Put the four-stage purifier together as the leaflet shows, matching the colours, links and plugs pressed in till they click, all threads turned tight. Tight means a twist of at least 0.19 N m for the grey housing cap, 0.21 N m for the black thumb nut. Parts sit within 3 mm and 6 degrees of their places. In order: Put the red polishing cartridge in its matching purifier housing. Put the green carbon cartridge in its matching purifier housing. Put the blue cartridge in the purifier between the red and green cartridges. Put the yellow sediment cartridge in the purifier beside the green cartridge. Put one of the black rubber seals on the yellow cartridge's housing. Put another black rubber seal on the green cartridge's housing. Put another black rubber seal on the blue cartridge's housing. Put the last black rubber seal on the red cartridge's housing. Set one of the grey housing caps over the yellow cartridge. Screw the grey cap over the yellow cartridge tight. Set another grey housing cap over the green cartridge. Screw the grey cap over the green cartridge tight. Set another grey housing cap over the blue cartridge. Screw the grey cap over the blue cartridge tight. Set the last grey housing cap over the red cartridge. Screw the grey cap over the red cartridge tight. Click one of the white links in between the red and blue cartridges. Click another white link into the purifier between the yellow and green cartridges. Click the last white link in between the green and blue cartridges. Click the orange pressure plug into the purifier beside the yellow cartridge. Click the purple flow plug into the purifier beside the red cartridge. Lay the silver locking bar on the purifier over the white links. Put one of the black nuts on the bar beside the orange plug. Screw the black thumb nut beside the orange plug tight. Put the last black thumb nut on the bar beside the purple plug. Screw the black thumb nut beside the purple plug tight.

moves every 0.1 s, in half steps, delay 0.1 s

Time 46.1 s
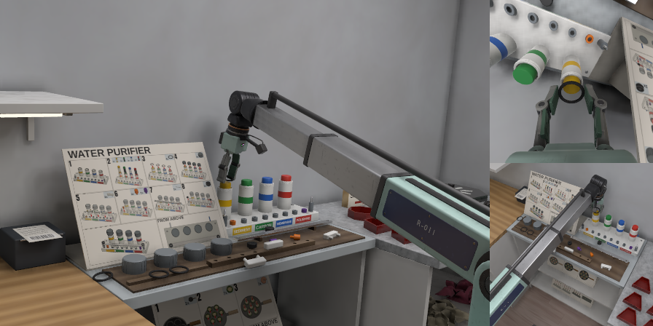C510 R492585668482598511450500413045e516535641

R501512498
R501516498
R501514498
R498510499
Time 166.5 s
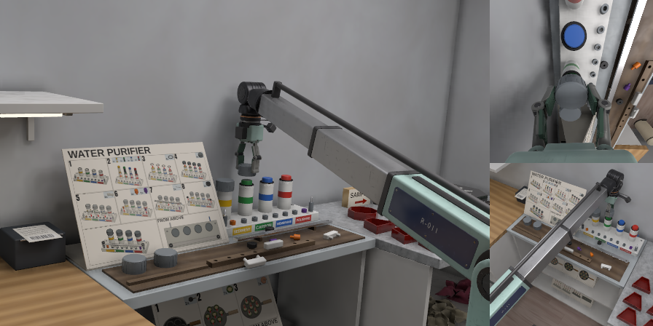C510 R507580682500600500570500429054e519529660

R500484500500498500500
R500474500500496500500
R500480500500486500500
R500500500498476499500
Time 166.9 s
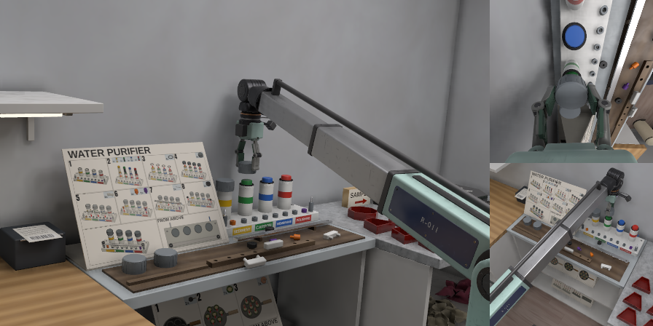C510 R507577682500600500572500431054e519526660

R499516502498472499500
R499522502500476500500
R500516500500484500500
hold
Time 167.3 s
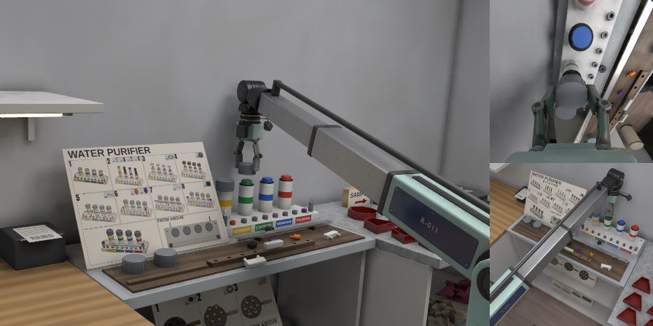C510 R507580682500600500581500441054e519529661

hold
hold
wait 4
R502514501
R502530501
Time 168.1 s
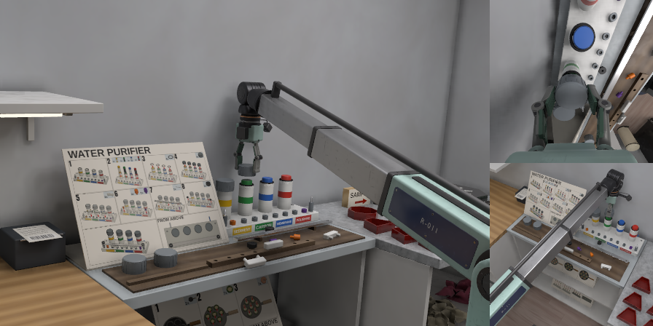C510 R507580682500600500582500442054e519529661

R500538500
R500536500
R500528500
R500520500
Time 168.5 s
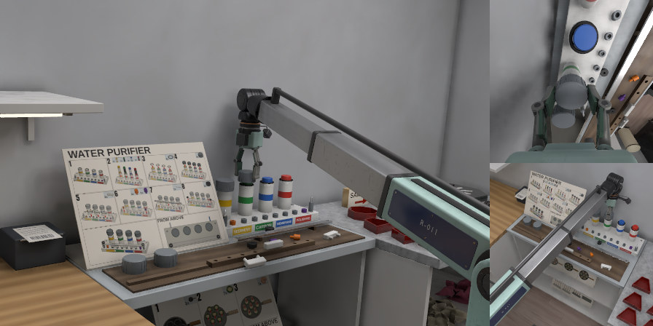C510 R508586682500600500582500442054e519535661

R500516500
R500512500
hold
hold
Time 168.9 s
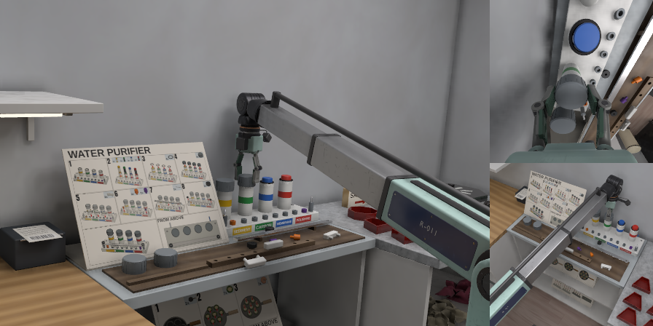C510 R508588682500600500582500442054e519537661

hold
R500502500500548500500
R500502500500596500500
R500504500500632500500
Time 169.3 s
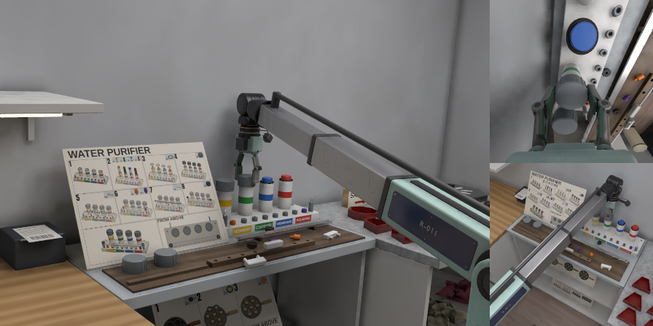C510 R508588682500600500568500427054e519537661

R500504500500646500500
R500504500500648500500
R500504500500650500500
R500504500500650500500
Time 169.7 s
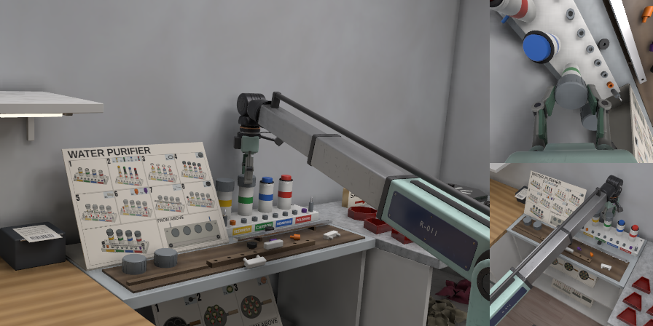C510 R508589682500600500491500400054e519537661

R500504500500650500500
R500504500500650500500
R500504500500650500500
R500504500500652500500
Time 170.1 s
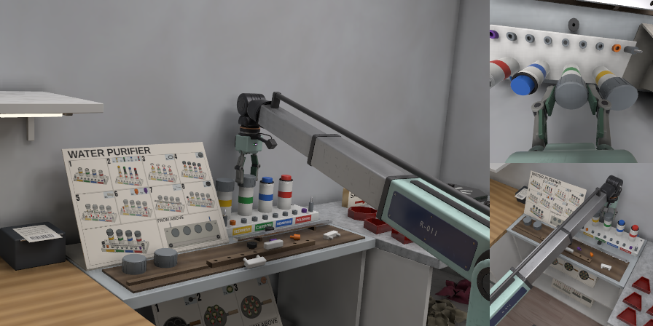C510 R508589682500600500419500442054e519537660

R500504500500652500500
R500504500500652500500
R500504500500650500500
R500504500500650500500
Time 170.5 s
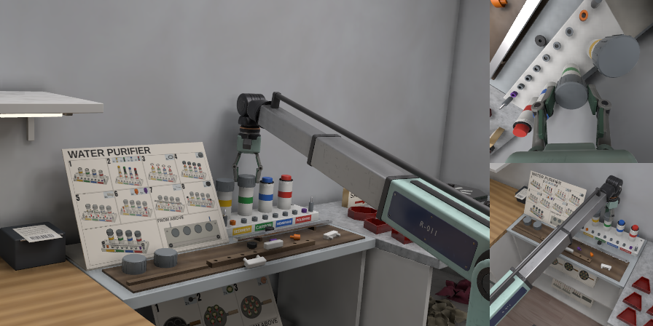C510 R507589682500600500403500524054e519537660

R500502500500642500500
R502502501500604500500
R502502501500558500510
hold
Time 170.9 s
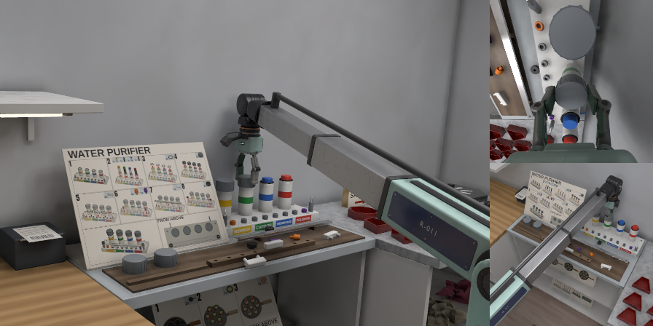C510 R507589682500600500437500578054e519537660

R500502500500500500500
R500500500500454500500
R498498499500406500500
R500498500500370500500
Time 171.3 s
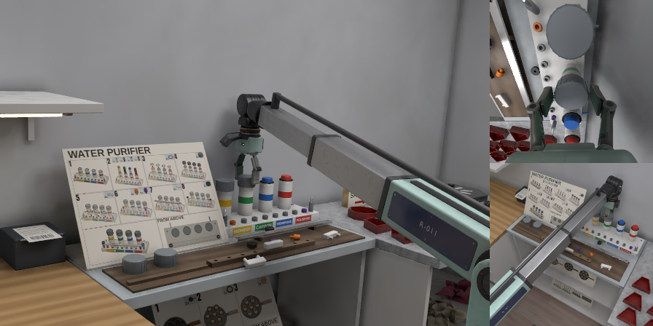C510 R508589682500600500424500564064e519537660

R500498500500354500500
R500498500500352500500
R500498500500350500500
R500500500500350500500
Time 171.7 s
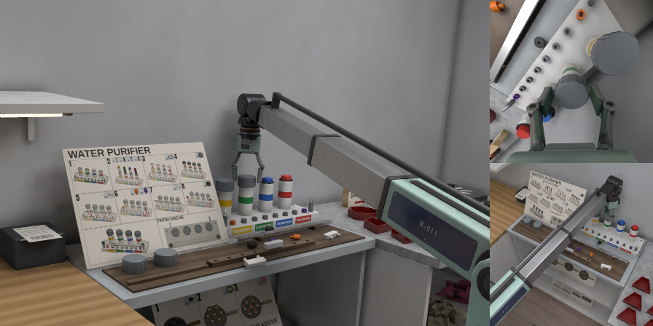C510 R508589682500600500401500487064e520537660

R500500500500350500500
R500500500500350500500
R500500500500350500500
R500500500501350498500
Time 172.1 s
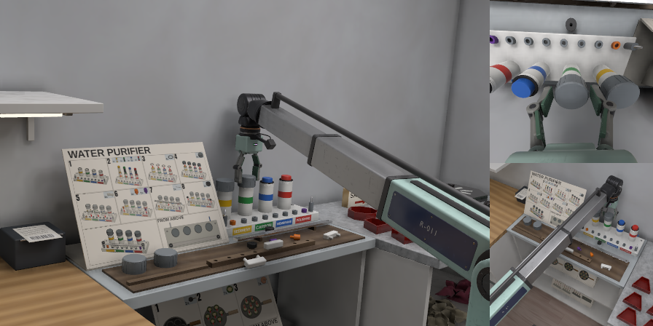C510 R508589682500600500446500416064e520537660

R500500500501350498500
R500500500500352500500
R500500500500352500500
R500500500500350500500
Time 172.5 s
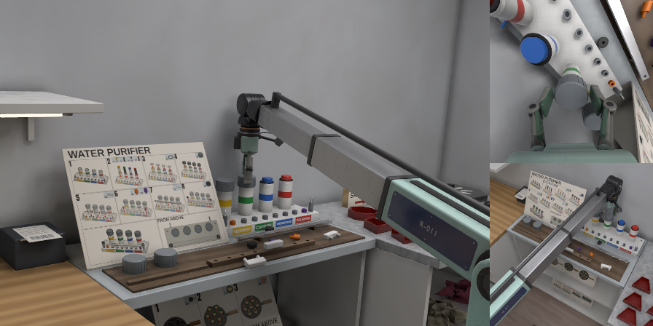C510 R508589682500600500527500404064e520537660

R500500500500358500500
R500500500500398500500
R500500500500444500500
hold
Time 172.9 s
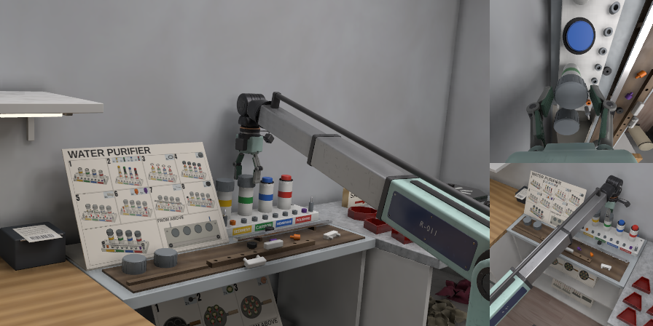C510 R508589682500600500580500440064e520537660

hold
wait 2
R500500500500500500460
R499500502500506500460
R499502502500546500460
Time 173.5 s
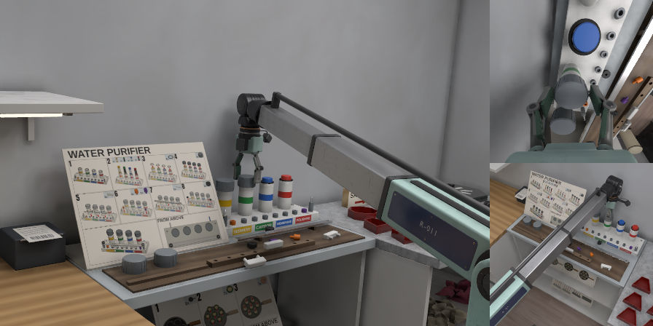C510 R508589682500600500581500442064e519537660

R500502500500592500500
R498502499500628500490
R498502499500644500490
R498502499500648500490
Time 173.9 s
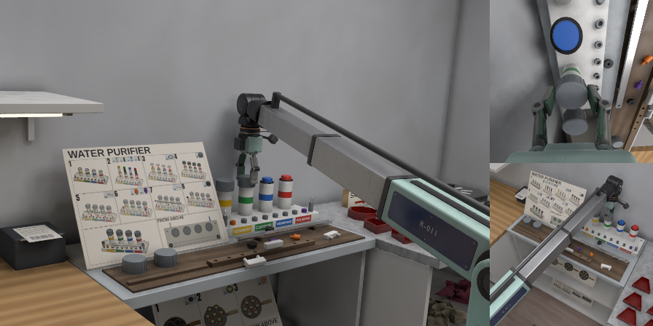C510 R508589682500600500543500410055e519537661

R500502500500650500500
R500502500500650500500
R499502502500650500500
R499502502500650500500
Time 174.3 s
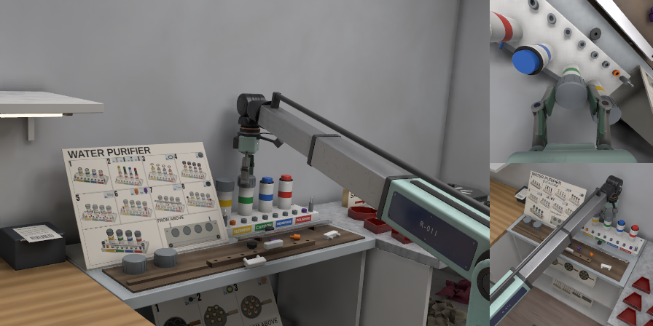C510 R508589682500600500460500408055e519537660

R499502502500650500500
R499502502500650500500
R499502502500650500500
R499502502500650500500
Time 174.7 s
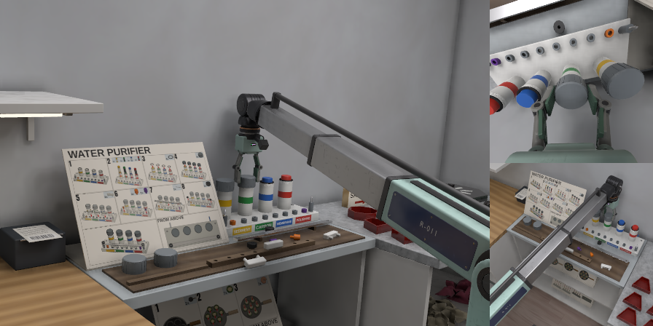C510 R508589682500600500408500460055e519537661

R499502502500650500500
R499502502500650500500
R499502502500644500500
R499502502500604500500
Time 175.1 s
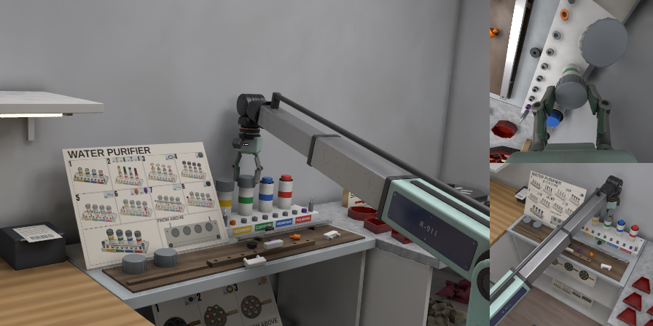C510 R507589682500600500415500553055e519537661

R499502502500558500510
R502502501500522500509
R502502501500500500500
R500500500500454500500
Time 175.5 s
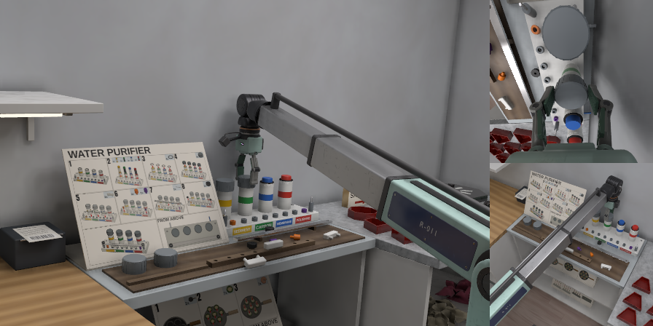C510 R507589682500600500439500579065e520537661

R500498500500406500500
R500500500500370500500
R500500500500354500500
R500500500500350500500
